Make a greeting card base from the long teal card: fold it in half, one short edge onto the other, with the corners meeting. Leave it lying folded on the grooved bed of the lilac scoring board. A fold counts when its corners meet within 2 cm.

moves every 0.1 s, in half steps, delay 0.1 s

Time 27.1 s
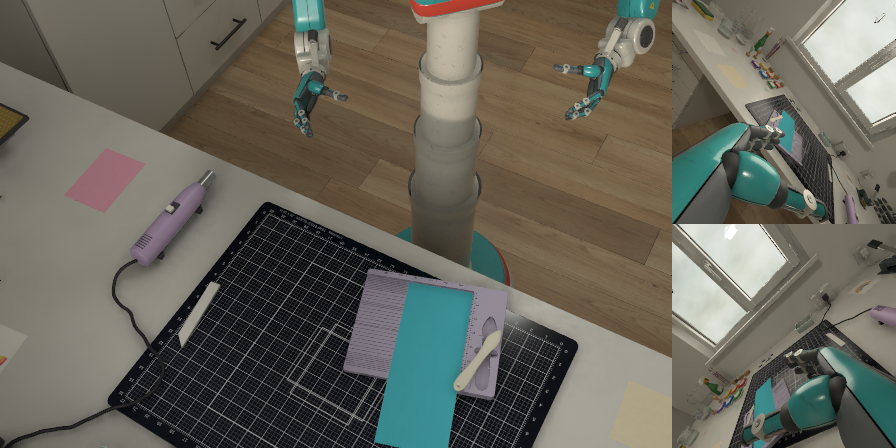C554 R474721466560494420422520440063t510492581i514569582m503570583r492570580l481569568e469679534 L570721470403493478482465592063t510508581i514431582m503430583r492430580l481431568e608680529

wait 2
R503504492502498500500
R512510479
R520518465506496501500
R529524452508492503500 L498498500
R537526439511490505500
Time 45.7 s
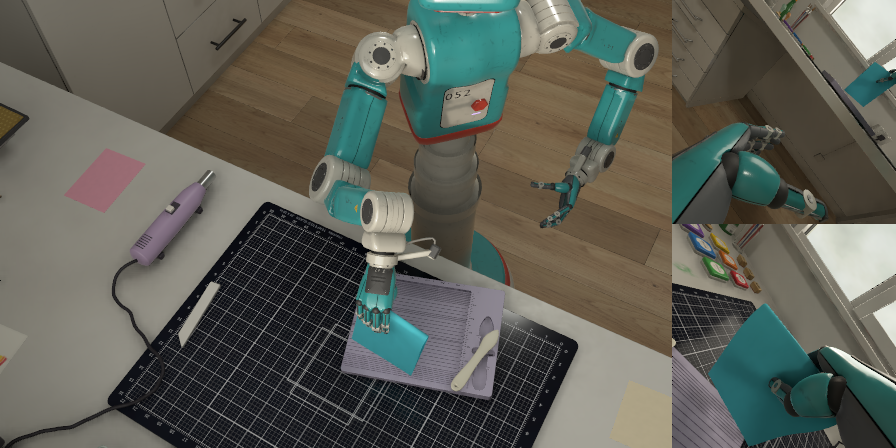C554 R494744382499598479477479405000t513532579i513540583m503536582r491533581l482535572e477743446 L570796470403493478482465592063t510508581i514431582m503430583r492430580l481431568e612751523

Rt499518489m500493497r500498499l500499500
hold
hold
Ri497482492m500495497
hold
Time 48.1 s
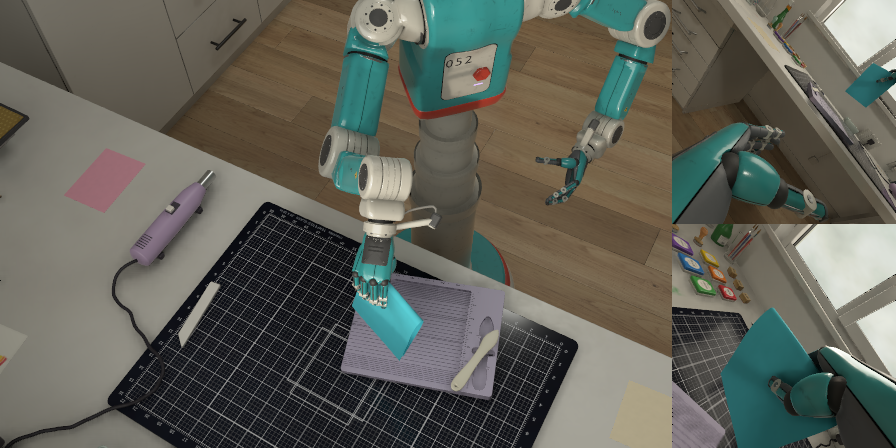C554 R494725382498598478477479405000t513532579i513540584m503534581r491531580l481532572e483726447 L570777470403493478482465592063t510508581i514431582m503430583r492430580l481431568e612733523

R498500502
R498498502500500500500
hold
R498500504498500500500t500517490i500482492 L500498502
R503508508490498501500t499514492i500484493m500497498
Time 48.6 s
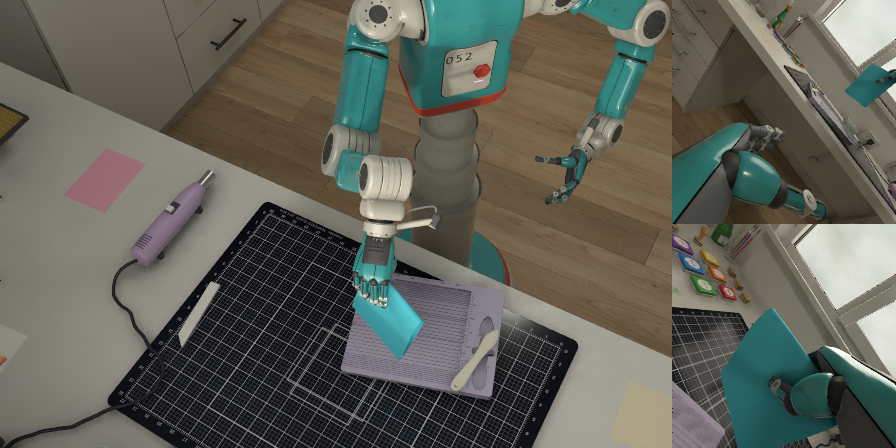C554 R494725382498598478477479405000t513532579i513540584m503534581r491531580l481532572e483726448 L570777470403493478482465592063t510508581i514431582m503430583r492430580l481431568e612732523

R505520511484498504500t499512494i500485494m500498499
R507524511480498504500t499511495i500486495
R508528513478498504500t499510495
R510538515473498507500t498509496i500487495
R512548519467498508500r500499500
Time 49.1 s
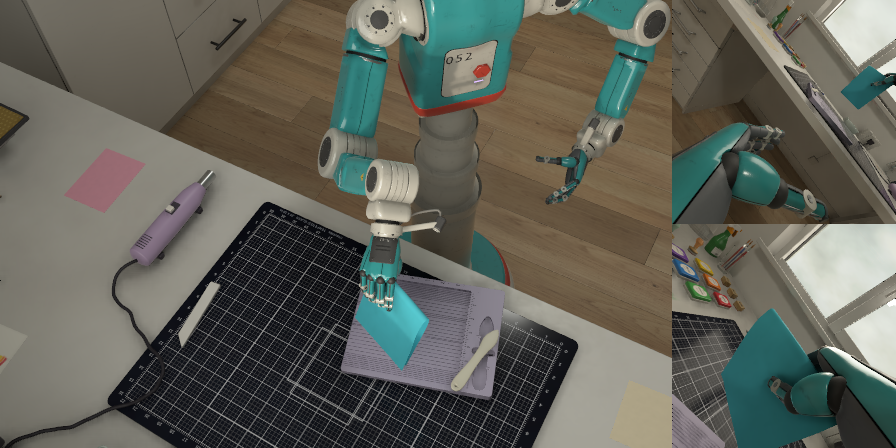C554 R495731383496594465479465409000t513532580i513541584m503534582r491531580l481532572e481733453 L570777470403493478482465592063t510508581i514431582m503430583r492430580l481431568e612732523

R514550521462496506500t498508496m500498499
R514552521462496506500
R514552521464496506500
R514554521466496506500
R510562521i500488496
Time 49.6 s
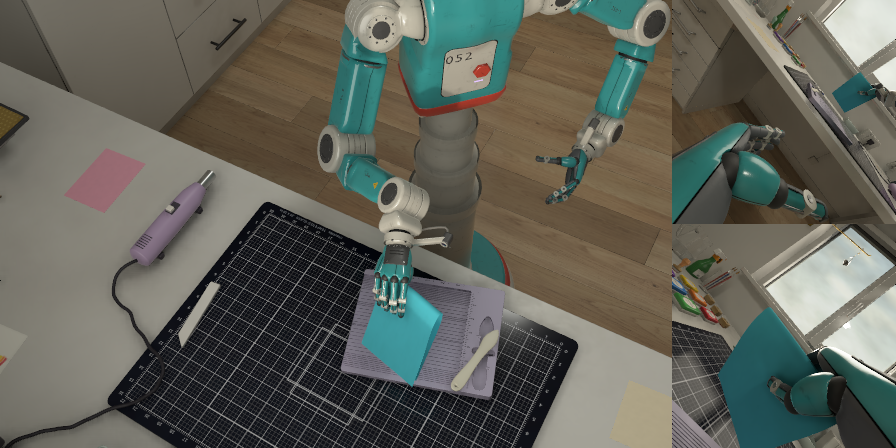C554 R500745388491575434486434426000t514532580i514540584m503534582r491530580l481532572e480746468 L570777470403493478482465592063t510508581i514431582m503430583r492430580l481431568e612732523

R506570521
R502568522504500500500
R503560526512500499500t497508496m500498499
R505552530520500498500
R505544530524502497500
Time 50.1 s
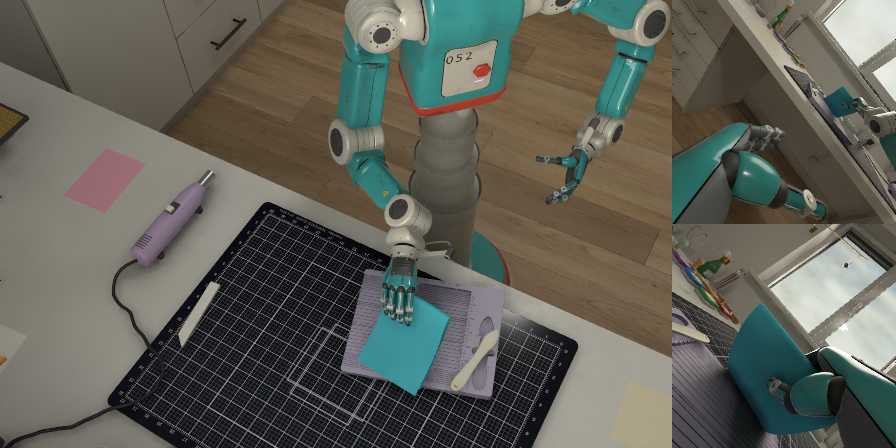C554 R502763394491575435487434426000t515531580i515539584m503535582r491530580l481532572e484752478 L570777470403493478482465592063t510508581i514431582m503430583r492430580l481431568e612732523

R505536524524502499500e496500500
R502530518522502500500
R501520512516502500500
R499512508514502498500
R498504504522502496500
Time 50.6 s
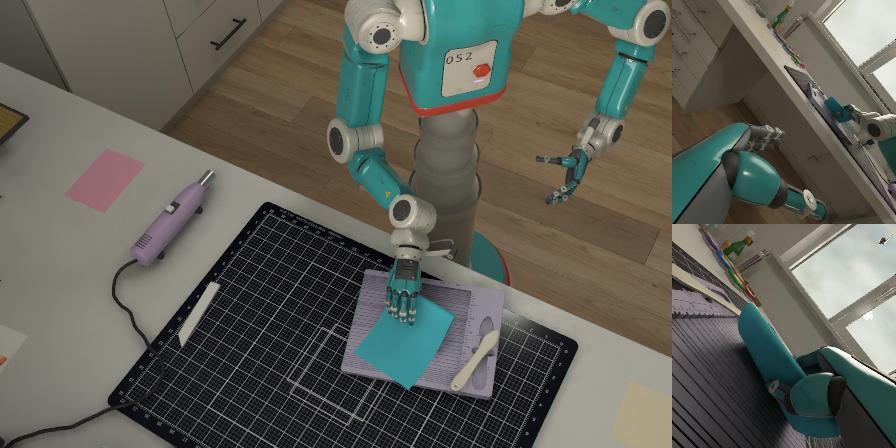C554 R503771399491586450485449415000t514530580i515539584m503535583r491531580l481532572e484752480 L570777470403493478482465592063t510508581i514431582m503430583r492430580l481431568e612732523

R498498504532500494500t497508497i498490496m500498499r500501501l500501500
R499498508536500496500t496491503i499506500m499513501r498517503l495513502
R499502512538500496500t495462500i499530497m499536498r496539499l494537495
R499504512538500496500t496450492i500546488m500550489r499552489l497545485
R501502508536500496500t497452484i499541485r500539488l502536483
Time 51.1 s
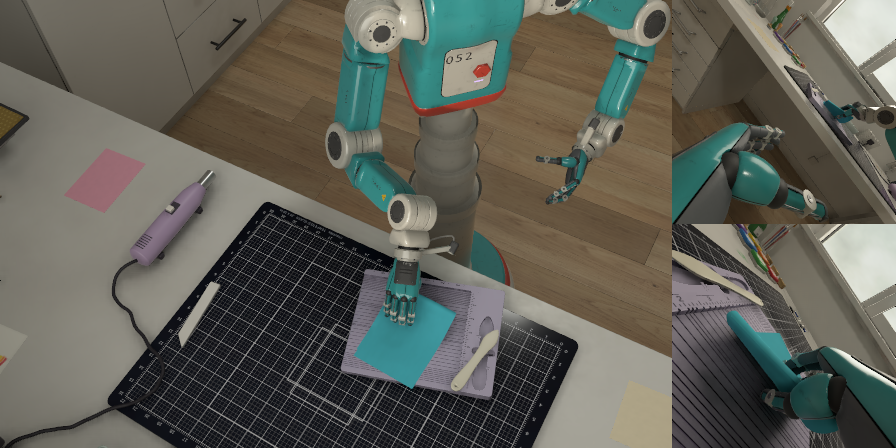C554 R503772401494596474483474405017t511521583i514547584m502547584r489546583l477545574e483750475 L570777470403493478482465592063t510508581i514431582m503430583r492430580l481431568e612732523

R501502508532500496500t499468480i500526484r503523488l504519485
R501502508526500497500t501489490i500509493m500507494r503509493
R499502510520500498500t501498498i500501499l502503496
R499502510514500498500t501500500m500501499
R501502510512500501500
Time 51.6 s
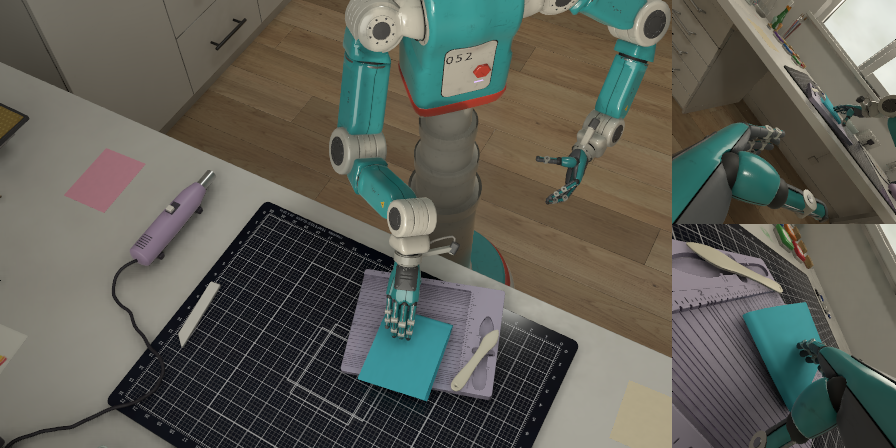C554 R504773404497600501482501402063t510475569i514589569m503587571r491587569l479581557e485748469 L570777470403493478482465592063t510508581i514431582m503430583r492430580l481431568e612732523

R501500510510500501500
R499500510506500501500
R499500510504500502500
R499500512
R501502512
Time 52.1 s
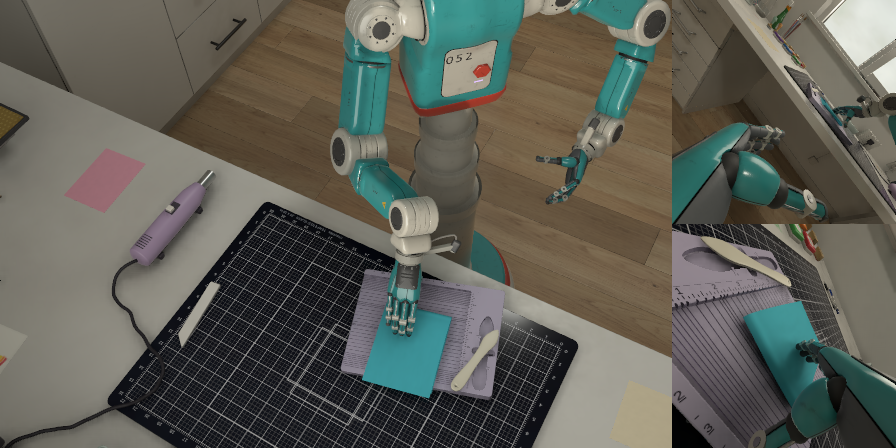C554 R504774406497600509482509402063t511475569i514588570m503588571r492588568l480582555e485748468 L570777470403493478482465592063t510508581i514431582m503430583r492430580l481431568e612732523

R501504512
R499504512
R499504512498500500500
R499504512
R499506512498500500500
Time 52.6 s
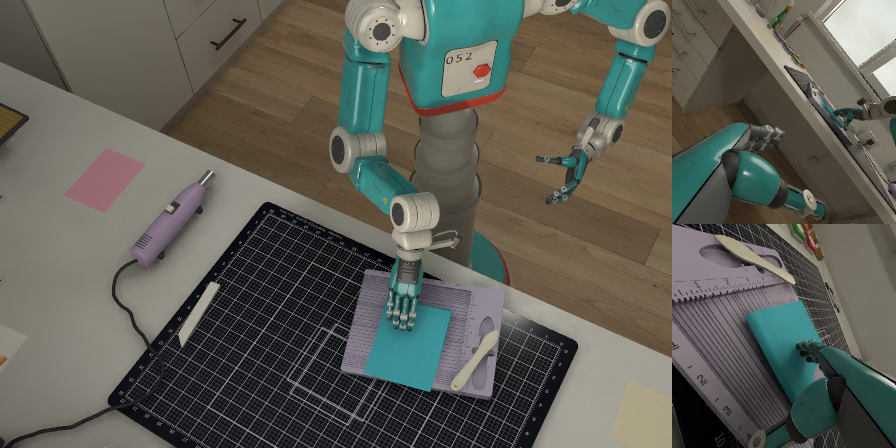C554 R505775409496600509482508402063t511475569i514588570m503588571r492588568l480582555e485749471 L570777470403493478482465592063t510508581i514431582m503430583r492430580l481431568e612732523

R499506510
R499504508
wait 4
Ri501499501
hold
hold
R502488502502508500500i500498501
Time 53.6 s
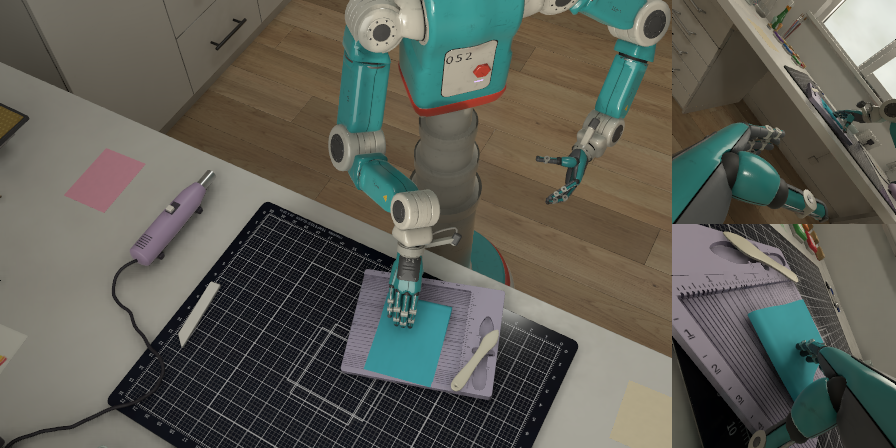C554 R505776411496600508482507402063t511475569i514588570m503588571r492588568l480582555e485750473 L570777470403493478482465592063t510508581i514431582m503430583r492430580l481431568e612732523

R508476501502518500500
R510472501502520500500
R508472503502518500500
R508466513502512500500i500501499
R507460525
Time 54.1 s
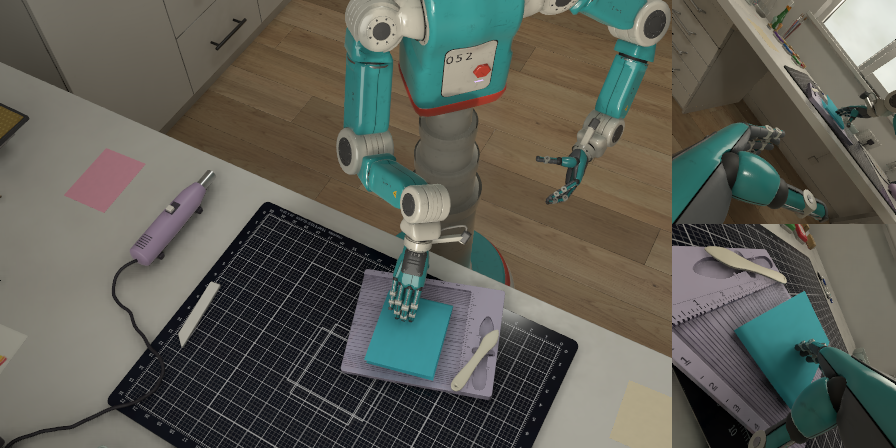C554 R507771411497599510470509405063t511475569i514586571m503588571r492588568l480582555e488749470 L570777470403493478482465592063t510508581i514431582m503430583r492430580l481431568e612732523

R508464535
R511476541e497504508
R510500533
R504524518
R498534500
